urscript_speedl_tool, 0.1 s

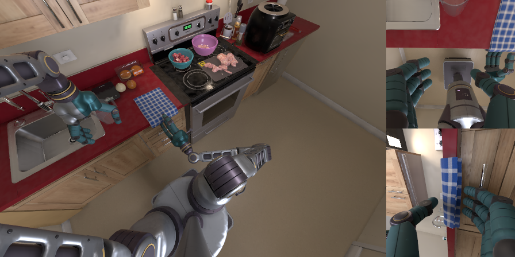R -205 858 557, -61 -22 76, -13 98 17, 75, tips 0 -53 232, 37 50 234, 0 50 235, -37 50 234. L -462 606 347, -2 100 -1, 80 2 60, 120, tips 0 76 232, 37 -73 234, 0 -73 235, -37 -73 234. Camera 1746, 0 87 49, 100 0 0

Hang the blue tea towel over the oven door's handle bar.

speedl(in_tool([-0.002, -0.059, -0.030, 0.00, 0.00, 0.00]), a=5) # right
rq_move(160) # right
set_thumb([0.000, 0.000, 0.000]) # right
set_index([0.000, 0.000, 0.000]) # right
set_middle([0.000, 0.000, 0.000]) # right
set_ring([0.000, 0.000, 0.000]) # right
speedl(in_tool([0.000, -0.001, 0.000, 0.00, 0.00, 0.00]), a=5) # left
rq_move(102) # left
set_thumb([0.000, 0.000, 0.000]) # left
set_index([0.000, 0.000, 0.000]) # left
set_middle([0.000, 0.000, 0.000]) # left
set_ring([0.000, 0.000, 0.000]) # left
